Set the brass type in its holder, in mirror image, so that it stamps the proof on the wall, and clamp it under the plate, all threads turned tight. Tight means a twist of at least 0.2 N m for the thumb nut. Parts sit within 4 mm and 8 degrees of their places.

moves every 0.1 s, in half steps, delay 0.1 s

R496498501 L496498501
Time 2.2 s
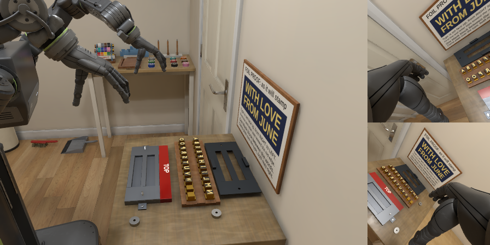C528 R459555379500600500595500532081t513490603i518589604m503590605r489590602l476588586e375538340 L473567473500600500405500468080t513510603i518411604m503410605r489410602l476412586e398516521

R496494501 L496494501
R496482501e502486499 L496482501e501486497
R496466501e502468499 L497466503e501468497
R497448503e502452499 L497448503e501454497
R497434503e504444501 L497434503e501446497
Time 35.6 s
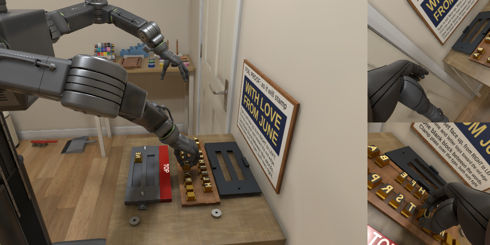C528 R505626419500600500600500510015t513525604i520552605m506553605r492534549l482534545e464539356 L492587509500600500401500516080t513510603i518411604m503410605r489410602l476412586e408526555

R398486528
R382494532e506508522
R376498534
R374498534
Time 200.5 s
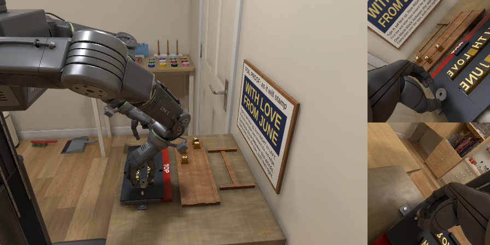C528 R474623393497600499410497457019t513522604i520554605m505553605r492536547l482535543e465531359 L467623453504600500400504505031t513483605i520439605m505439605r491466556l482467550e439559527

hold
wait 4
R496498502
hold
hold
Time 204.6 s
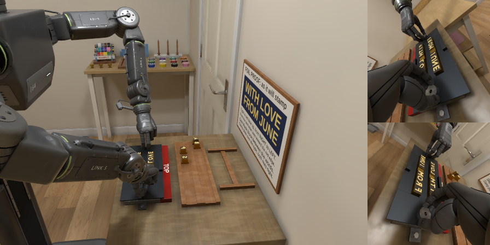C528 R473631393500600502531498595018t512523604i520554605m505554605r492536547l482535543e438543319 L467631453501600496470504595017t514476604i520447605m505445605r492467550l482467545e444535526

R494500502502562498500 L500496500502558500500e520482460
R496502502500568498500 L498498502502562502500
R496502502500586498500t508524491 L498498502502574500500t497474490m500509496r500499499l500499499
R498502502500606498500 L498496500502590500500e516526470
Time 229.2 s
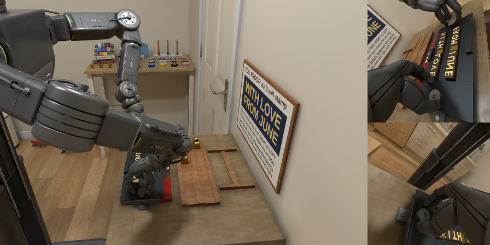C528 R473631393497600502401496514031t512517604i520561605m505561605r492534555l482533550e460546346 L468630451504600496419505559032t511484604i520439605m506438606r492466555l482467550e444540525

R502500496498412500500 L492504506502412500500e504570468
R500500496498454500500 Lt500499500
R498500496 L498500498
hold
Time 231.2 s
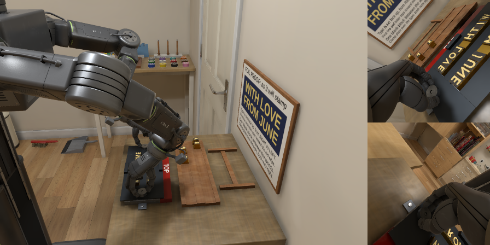C528 R473631393497600499408496462019t513524604i520556605m505556604r492534554l482533548e465540359 L467631452503600500401503510020t513477604i519445604m505444604r492466553l482467548e443555523

R496498498500576500500t503522492m500490497r500500498e486504458 L500498500500574500500t502477492m500510497r500500498
R496498498500608500500t504519494i498490498m500492498r500500498l500500498 L500498500500606500500t501478492r500500498l500500498e480446546
R496500498500632500500t504517495i499491498m500494499r500500498l500500498 L500498500500626500500t501477492r500500498l500500498e486440534
R496500498500644500500t504520493m500493497r500500498e440530384 L498498500498632500500i499509498r500500498
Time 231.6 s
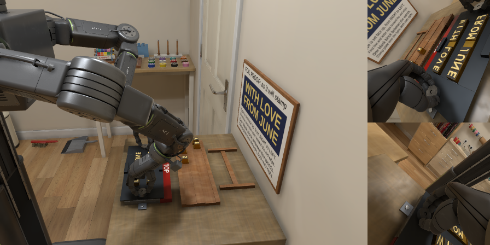C528 R473631393497600500400497496018t511524604i520555605m505554604r492534552l482534546e463541353 L467631452502600499410503543018t514477604i520446604m504446604r492466551l483466546e441549528

R498500498500648500500t503523492i499489497m500492497r500500498l500500498 L500496498496628498500
R498500498502648500500t503524491i498489496r500501498e416530378 L500496500496618498500r499499498l500499498
R496498496502630500500l500501498 L502494500496600498500
R496498498504610500500t504524491r500501499 L502496500498582500500e534450436
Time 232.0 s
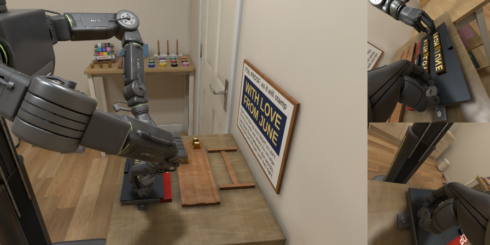C528 R473631393498600501427498568018t512523604i520554605m505553604r492534549l482534544e453544335 L467631452501600497459504591018t514477604i520447604m504446604r492466549l482466544e444536526

R498498498502594500500 L500496502500568500500t500476491i498507497m501508497r500499499l500499499e522478456
R498498500502594500500e452494452 L500498502502572500500
R496500500500600500500t506523491r500501499l500501500e454492456 L498498500504582500500e520512462
R496500500502600500500e460490464 L500498500502590500500t497476491e516524466
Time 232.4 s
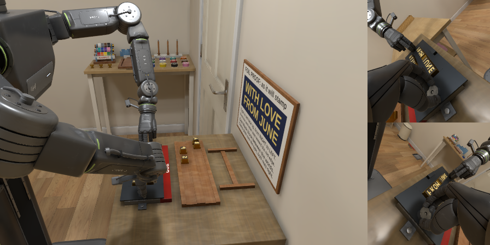C528 R473631393499600502476498597018t511524604i520555605m505554605r492535548l482535543e444544324 L467631452500600495501505600018t515477604i520446604m505446605r492464547l482465543e449530518

R496500500502588498500e472490476 L500498500502588500500e512538474
R494498502504576500500e470508478 L500498500502584500500e514542476
R492498506504574500500e478514486 L500498498502592500500e510556472
R494500504504582500500e436572468 L500498498502610500500e512570460
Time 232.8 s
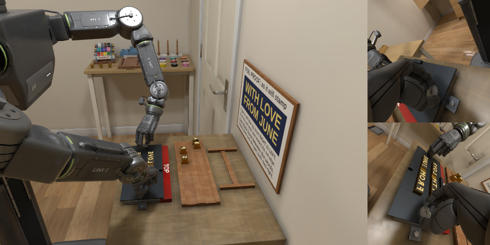C528 R473632392501600501522499598018t512525603i520556605m504555605r492536547l482535543e438543319 L467631453498600496542505591019t515477604i519446604m505446605r492464547l482465543e451534513

R494500504502596498500 L500498500502628500500
R498498500500610496500 L500496500502638500500t496477491
R500498498500624494500t507523492m500490496r499501499 L500496498502644500500
R502498500500634494500e500576526 L500496498500646500500e524498378
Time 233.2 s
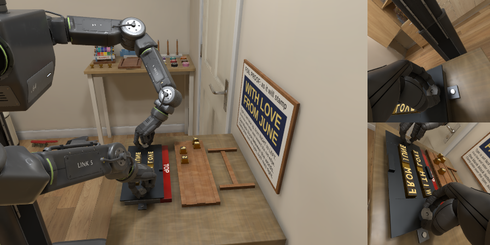C528 R473632393500600501568499573018t508525603i519554605m504555605r492536547l482535543e429553315 L467631453497600498591504542018t514476604i520445604m505445605r492464547l482465543e453543505

R500496500502616494500 L500496498500624500500e516480388
R500496500502578494500 L498496498502582502500
L498496498
Rt504518494i499490497m501492497
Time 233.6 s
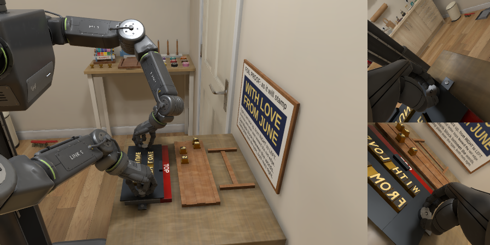C528 R473632393502600501598497520018t509525603i520555605m504555604r491536547l482535543e429563318 L468631453497600501597503475018t511476604i520445604m505444605r492464547l482465543e456542489

Rt503514496i499492498m501494498 L498496498500506500500t500479492i499510497m500511495
hold
Rt503515496
hold
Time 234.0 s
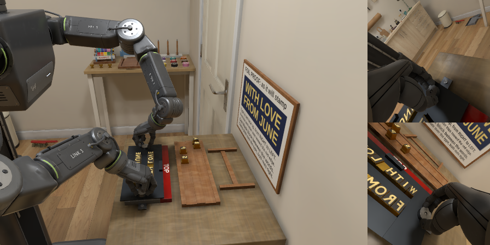C528 R473631393504600501599496513018t510524604i520555605m505555605r491536547l482535543e430565319 L468631453496600502595504468018t511475604i521445604m505444605r492464547l482465543e456541486

Rt501508498i499496499m500497499 Lt500489497i499505499m500506498
R498498502500498500500t500500499i500501500m500499500 L496494498500496500500t500501500i499500500m500501500
R498496502500492500500t500499500m500501500 L496494498500490500500i500499500m500499500
R498494502500482500500t500499500i500502500m500502500 L496494500500482498500t500501500i500499500m500499500
R498494500500456500500t500499500i500502500m500503500 L498494500500456498500t500502500i500499500m500498500
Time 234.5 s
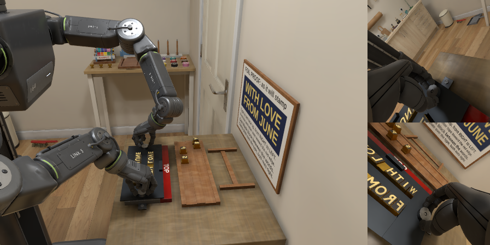C528 R473631393503600501599496515022t510522604i520556605m505556605r491536547l482535543e430565319 L467631452496600502596504471022t511477604i521443605m505443605r492464547l482465543e456541487

R498494500498420500500t500498500i500503500m500503500 L496494502498416498500t500503500i500498500m500497500
R496494502500394500500t500497500i500503500m500503500 L496494504498382500500i500497500e484514604
R496494502500382500500t500497500r500500501 L496496504498360500500t500504500r500500501l500500501e472522632
R498494502502388500500t501498500l500500501 L498496504498358502500t501503500i499499500m500499500r500501504l500500503
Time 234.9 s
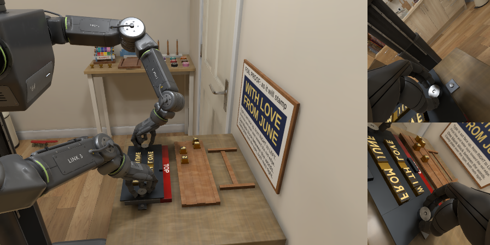C528 R473631393502600501583498555027t510519604i520560605m505559605r491536547l482535543e428559315 L467630452497600500599503516027t511480604i521441605m505440605r492464547l482465543e456541495

R502492500504398498500t502499500m500501500l500500502 L498496504498366502500i499499500r500501503l500501503
R504492500504410498500r500500501l500500502 L498496502498378502500r500501505l501502505
R506494496504418498500r500500501 L498496500498392500500r500501504
R506494496502422498500r500498503l501498502 L498498500498402500500r500501504l500501502
